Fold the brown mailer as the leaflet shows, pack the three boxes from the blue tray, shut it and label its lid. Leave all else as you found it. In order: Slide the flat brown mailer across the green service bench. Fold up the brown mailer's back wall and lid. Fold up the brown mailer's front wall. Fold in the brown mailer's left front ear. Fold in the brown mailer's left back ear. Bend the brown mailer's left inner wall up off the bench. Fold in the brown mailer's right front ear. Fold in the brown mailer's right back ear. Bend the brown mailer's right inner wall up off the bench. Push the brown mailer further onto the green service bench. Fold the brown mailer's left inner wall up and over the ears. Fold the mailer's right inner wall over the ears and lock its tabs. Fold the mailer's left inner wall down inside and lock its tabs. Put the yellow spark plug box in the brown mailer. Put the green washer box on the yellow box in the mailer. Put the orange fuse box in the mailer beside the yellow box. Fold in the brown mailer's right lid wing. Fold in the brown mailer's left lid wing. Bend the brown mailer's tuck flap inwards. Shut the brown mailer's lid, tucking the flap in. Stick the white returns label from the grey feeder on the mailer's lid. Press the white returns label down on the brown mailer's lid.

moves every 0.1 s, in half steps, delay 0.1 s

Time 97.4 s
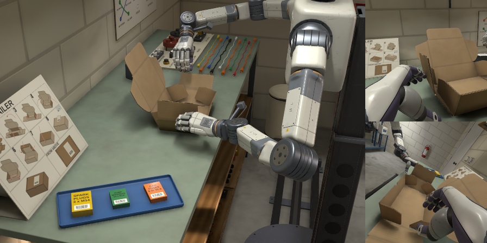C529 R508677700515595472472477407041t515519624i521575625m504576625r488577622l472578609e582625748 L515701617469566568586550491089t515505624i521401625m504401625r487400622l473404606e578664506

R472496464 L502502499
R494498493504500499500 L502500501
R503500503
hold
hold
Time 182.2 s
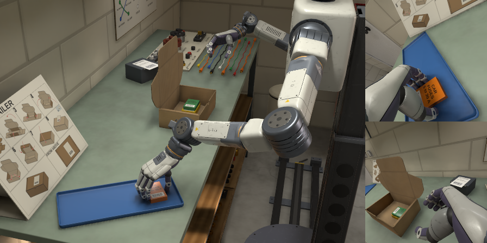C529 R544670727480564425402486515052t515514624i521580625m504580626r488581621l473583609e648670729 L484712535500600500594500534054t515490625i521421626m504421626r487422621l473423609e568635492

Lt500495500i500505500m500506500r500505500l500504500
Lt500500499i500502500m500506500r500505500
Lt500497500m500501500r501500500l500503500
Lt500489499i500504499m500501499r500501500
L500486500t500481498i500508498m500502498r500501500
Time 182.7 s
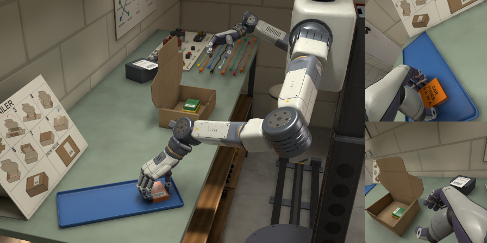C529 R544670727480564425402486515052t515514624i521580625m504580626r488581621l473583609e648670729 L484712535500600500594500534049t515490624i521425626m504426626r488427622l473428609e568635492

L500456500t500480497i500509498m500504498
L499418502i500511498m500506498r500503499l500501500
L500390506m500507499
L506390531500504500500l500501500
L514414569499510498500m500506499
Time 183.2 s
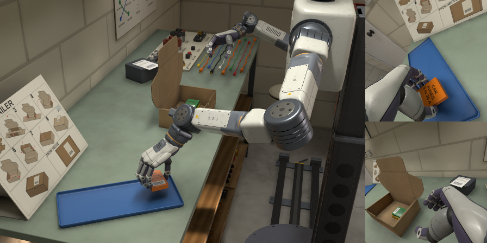C529 R544670727480564425402486515052t515514624i521580625m504580626r488581621l473583609e648670729 L484695536499600500594501534047t515488624i521425625m504426625r487426621l473429610e567625489

L519450605499516498500
L522478624500520500500
L522494631500522500500e454588553
L525498634500522500500
L524498632500522500500
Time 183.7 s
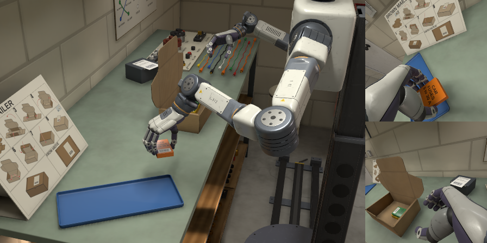C529 R544670727480564425402486514052t515514624i521580625m504580626r488580621l473583609e648670729 L490686563500600500598500520047t515488624i521426625m504426625r487426621l473429610e558642499

L525498634500520500500
L523498635500520500500
L522496633500520500500
L524498630502522499500e447544599
L526498630502522499500e452536601
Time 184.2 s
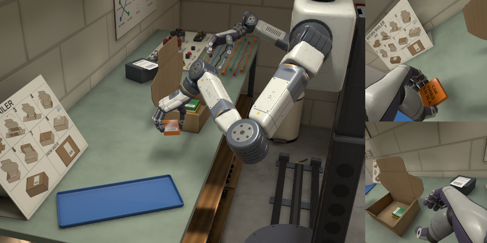C529 R544670727480564425402486514052t515514624i521580625m504580626r488581621l473583609e648670729 L496685596500600500600500502047t515488624i521426625m504426625r487426621l473429610e545659522

L524498632500522500500e454530607
L524496632500520500500e460526614
L524496630500520500500e465518612
L526496632502520499500e472512613
L524500630502520499500e477506609
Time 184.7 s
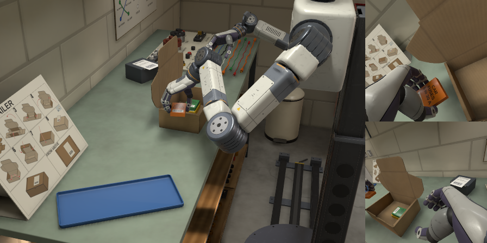C529 R544670727480564425402486514052t515514624i521580625m504580626r488581621l473583609e648670729 L502684629500600500599500484047t515488624i521426625m504426625r487426621l473429610e535665550

L524506630500522500500
L522532614500518500500
L515572581502512499500
L509600543502508499500
L504608515e529528492
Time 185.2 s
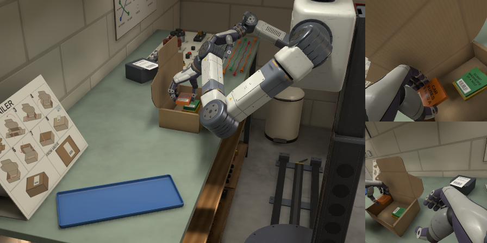C529 R544670727480563425402486515052t515514624i521580625m504580626r488580621l473583609e648670729 L507693656501600499595499470047t515488624i521426625m504426625r487426621l473430610e536669568

L501596502e526522487
L499574496e520516489
L501548498
L499522498
hold
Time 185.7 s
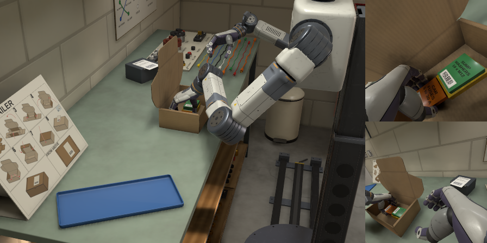C529 R544670727480564425402486515052t515514624i521580625m504580626r488580621l473583609e648670729 L507711657500600500595500469047t515488624i521426625m504426625r487426621l473430610e540672566

hold
hold
R458512505486522502500 L502502499t500486499i499508499m500504499r500502500
R416522512473546501500 L502506499t500495500i500503500m500501500r500501500
R392528514465560501500 L500508500t500501500i500499500m500499500r500499500l500499500
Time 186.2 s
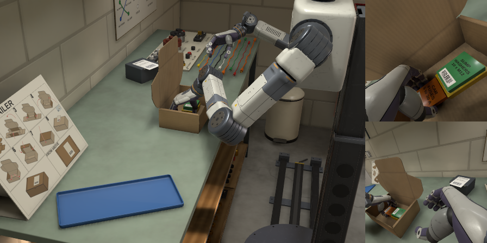C529 R539672728473559424404487524052t515514624i521580625m504580626r488580621l473583609e645673727 L507712657500600500595500469047t515488624i521426625m504426625r487426622l473430610e540672566

R388528513465562501500 L500510500t500503500i500497500m500497500r500496500l500496500
R384528514468556502500 L502512499t500504500i500494500m500494500r500494500l500494500
R374526515472548503500e410542455 L501514498t500507500i500487500m500487500r500489500l500483500
R368522516482532501500e390526473 L499516498i500486500m500486500
R370516509e385508489 L499518498t500508500i500488500m500487500l500491499
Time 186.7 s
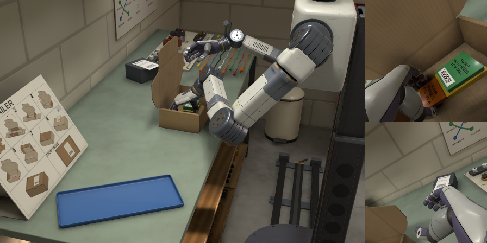C529 R509677731439538431424498565052t515514624i521580625m504580626r488581621l473583609e627682717 L507712657500600501595500469057t515490624i521418625m504418625r487418622l473416610e540673566

R398510481 L501520498498500501500i500493500
R432506452 Lt500507500i500499500
R468502457 Li500504500
Lt501499500i500501500m500499501
Lt500493500i500503501m500502501
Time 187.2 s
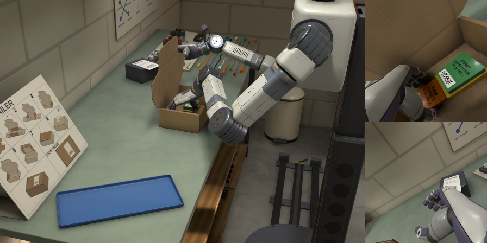C529 R491679725437538432427500568052t515514624i521580625m504580626r488581621l473583609e614683714 L507712657500600501595500469066t515492624i521411625m504410625r487414622l473412609e540672566

Lt501487500i500505501m500505501
Lt501486499i500506500
Lm500506500
R496502501 L501520496i500504500
R494504502 Lt501495500m500506500
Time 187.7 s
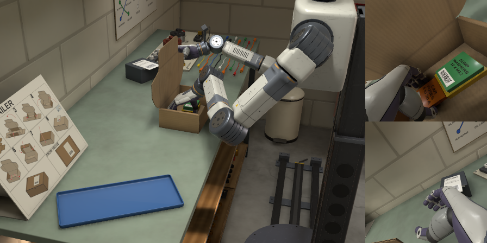C529 R491679725437538432427500568052t515514624i521580625m504580626r488581621l473583609e614683714 L507712657500600501595501469059t515488624i521416625m504411625r487414622l473412609e541673566

R492504502 Lt501498500i500501500
Lt501500501
Lt500501501m500501500
Li500499500
Lt500502500
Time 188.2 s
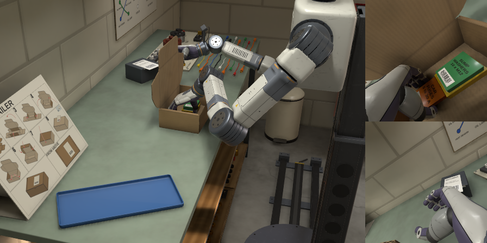C529 R490679725437538432427500568052t515514624i521580625m504580626r488581621l473583609e613683714 L507712657500600501595500469057t515488624i521416625m504415625r487414622l473412609e541673566

R507504494499504498500
R524504481497512497500 Lt500503500
R540504473495526497500 Li500498500m500499500
R552502478500540500500
R555500481502542501500e552534399
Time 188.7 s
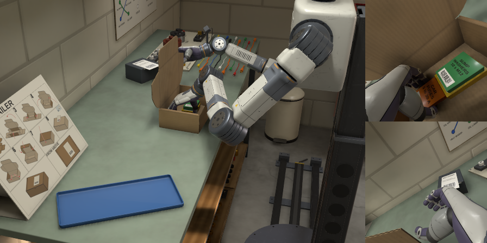C529 R496680722430537440435502576051t515514624i521580625m504580626r488581621l473583609e621689703 L507712657500600501595500469057t515488624i521417625m504415625r487414622l473412609e541673566

R551498472502528501500e556518436
R533498460501502502500t501498500e551500499
R512502451498472501500e540480566
R497502451498450499500t501497500e525458618
R493500456497440497500t501496500e505440639
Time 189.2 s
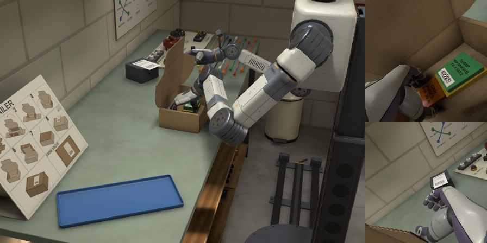C529 R504679714427537443438501579050t515515624i521580625m504580626r488581621l473583609e631687706 L507712657500600501595500469057t515488624i521416625m504415625r487414622l473412609e541673566

R491496465496438499500e485434630
R489492472494436500500e462444599
R487488473494436500500t502493501
R483482465496436499500t503492501
R479480458498436501500t503491501
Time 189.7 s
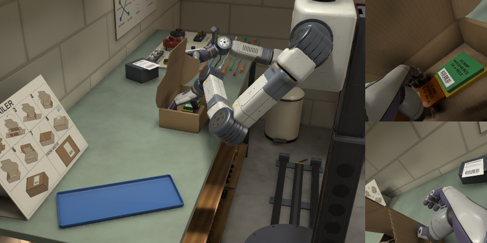C529 R504677705467535412407504536048t513517624i521580625m504580626r488581621l473583609e621675728 L507712657500600501595500469058t514489624i521417625m504415625r487414622l473412609e541673566

R475478453498434501500t504492501
R477482460498446501500
R486488479500470500500
R494498493t503501500
Rt504503500
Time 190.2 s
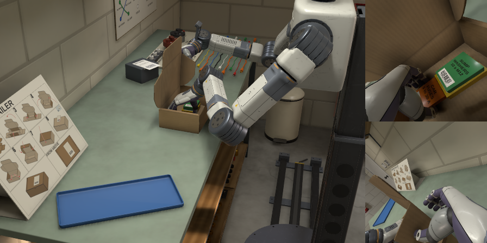C529 R501673696505534406400503495058t514507625i521580625m504580626r488581621l473583609e603671729 L507712657500600501595500469058t514489624i521417625m504415625r487414622l473412609e541673566

Rt504504500
Rt503504500
R498500499t501499500i500495500m500495500r499495500l500496500
R499498496500504500500t500499500
R498494494500508500500i500495500m500495500r500495500l500496500
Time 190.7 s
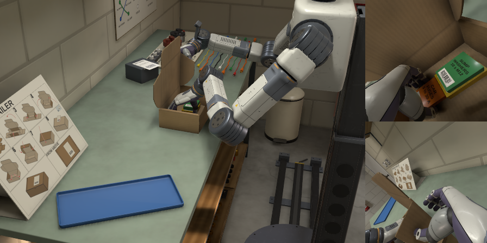C529 R502673696505534406400503496053t515509625i521578625m504578626r487578621l473581609e603671729 L507712657500600501595500469058t514488624i521417625m504414625r487414622l473412609e541673566

R497490490500516500500i500495500m500495500r500495500l500496500
R495486489499522498500t501500500i500495500m500495500r500495500l500496500
R495488487499524498500i500495500m500495500r500495500l500496500
R490490486500522500500i500495500m500495500r500495500l500496500
R490492486500522500500i500496500m500495500r500495500l500496500
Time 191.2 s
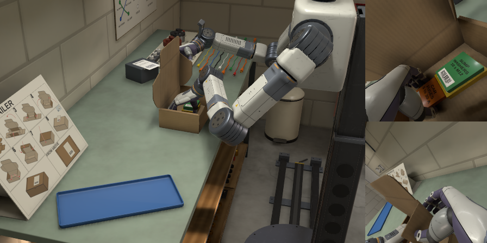C529 R501670694491534406401504510047t513508624i521570625m504570626r487570621l473575609e609673729 L507712657500600501595500469058t514488624i521416625m504414625r487414622l473412609e541673566

R489494488500520500500i500496500m500495500r500495500l500496500
R489498490500518500500i500495500m500494500r500495500l500496500
R490502492500514500500m500494500r500495500l500495500
R490502492499512498500i500495500m500494500r500495500l500495500
R488502493499512498500i500495500m500494500r500495500l500495500
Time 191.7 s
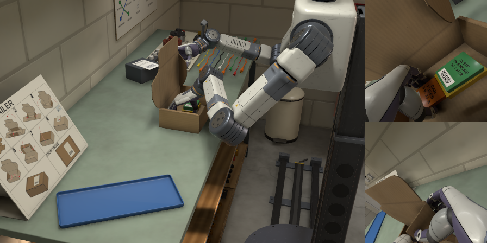C529 R498669692478535409403503525040t513508624i521563625m504561626r487563621l473568609e612674728 L507712657500600501595500469058t514488624i521416625m504414625r487414622l473412609e541673566

R486502493i500495500m500494500r500495500l500495500
R486502495500506500500i500495500m500494500r500495500l500495500
R489502497i500495500m500494500r500495500l500495500
R491502498i500495500r500495500l500495500
Ri500495500m500499499r500495500l500494500
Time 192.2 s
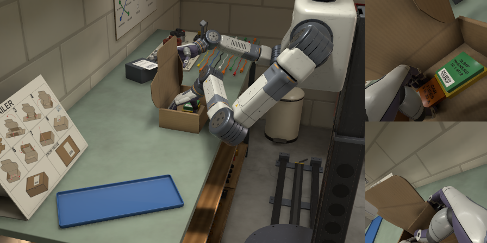C529 R496669691473535410405504530032t514507624i521556626m504553626r487555622l473560609e612675727 L507712657500600501595500469058t514488624i521416625m504414625r487414622l473412609e541673566

Rt502513500i500497499m500498499r500494500l500490500
Rt502524498i499493497m500495498
Rt503533494i499489494m500492496r501496498
Rt502528493i499488494m501491495r502493497
Rt501523493i499489495m501489495
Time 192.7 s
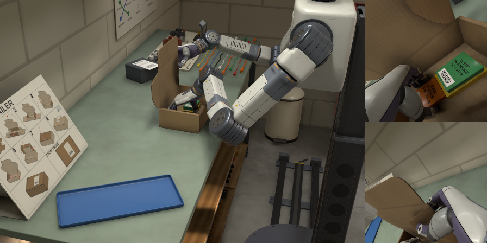C529 R496669690473535410405504530005t515528623i520547623m504548624r488548621l473550610e611675727 L507712657500600501595500469058t515488624i521416625m504414625r487414622l473412609e541673566

Rt501519494i499487495m501489496
Rt501520494i499486495
Rt501522493i500485494
Ri499487494r500496498
hold
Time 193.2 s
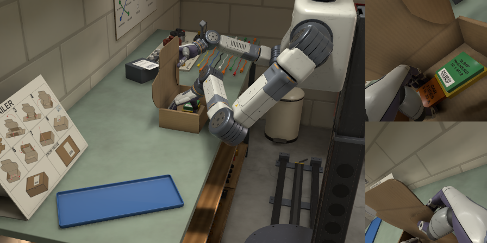C529 R496669691473535410405503530003t515526623i521545624m505545625r488546621l473549609e612675727 L507712657500600501595500469058t514488624i521416625m504414625r487414622l473412609e541673566

hold
L498502501500500500500
Rr501495498
hold
hold
R500502500
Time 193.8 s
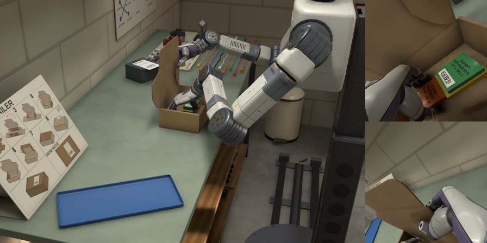C529 R495669691473535410405504530003t515526624i521544623m505545625r487545621l473549609e612675727 L507712657500600501595500469061t515491624i521415625m504414625r487414622l473412609e541673566

L500500500
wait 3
R504502507t500517495i499492496m500494496r501497498 L501510498
R509502518t500505499i500498499m500498499r500499500 L503520495498500501500t500502500i500499500r500499500l500499500
R512502530t500499500i500501500m500501500r500501500l500501500 L503522495t500503500i500498500m500498500r500498500l500498500
R513502542t500497500i499503500m500503500r500504500l500504500 Lt499504500i500497500r500497500
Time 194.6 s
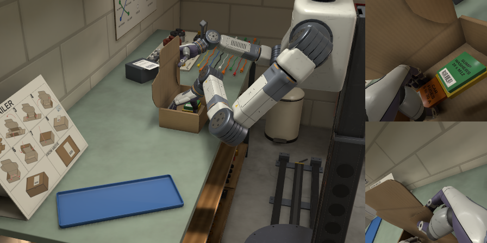C529 R497669693473535410405503530006t516525624i521545624m506546625r487546621l473550609e613674728 L507712657500600501595500469061t517490624i521414625m504414625r487414622l473410609e541673566

R518502551t500495500i500506500m500507500r499507500l500506500 Lm500498501l500499500
R523502556t500485500i500529501m500527500r499527502l500526500 L501516496t498506500m500497501
R537500569t500473499i500545499m500535501r498537501l500529501 L501492496i500497500
R551500584t500475500i499540500m498533501r500531501l499531499 L505460495t498507500i500497500m500497501
R562500593t500488500i500521500m498518500r502516499l499521497 L511414495t499503500
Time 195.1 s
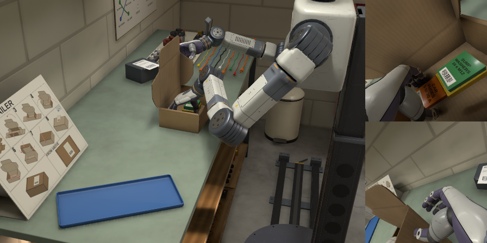C529 R505669709473535410405504531070t515499624i521587624m506581626r486582623l473582610e621672733 L507709656500600500595500469069t515496624i521411625m504411626r487411622l473410609e540673566

R569500583504500501500t501502500i500505501m498511499r502511499l500511497 L521384492t500499500i501500500m499500500e471474508
R587504533526502497500t500506500i500499501l501506498 L516378483508498498500i500501500m500501500e470472497
R604508479551502491500 L502390468518494497500
R615510441565500489500l500501500e624432532 L473428443536488495500
R613510427569500488500e606436520 L446464421552484495500
